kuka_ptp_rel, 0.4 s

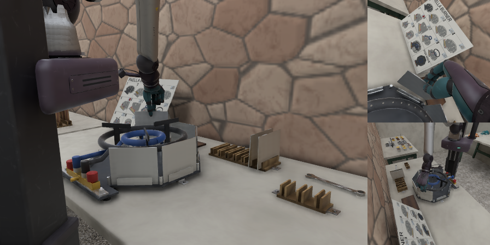R joints 23 60 23 96 10 -12 -37, 638 -7 975, 7 1 -100, 98 16 7, 0, tips 15 40 124, 23 53 125, 6 52 125, -10 43 56, -22 42 51. Torso joints 882. Base. Camera -470 -367 1189, 96 20 -22, 20 -98 -2

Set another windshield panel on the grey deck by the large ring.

PTP_REL {A1 -0.66, A2 -0.24, A3 -1.09, A4 0.24, A5 -0.32, A6 1.61, A7 -0.66}
GRIP(0.6)
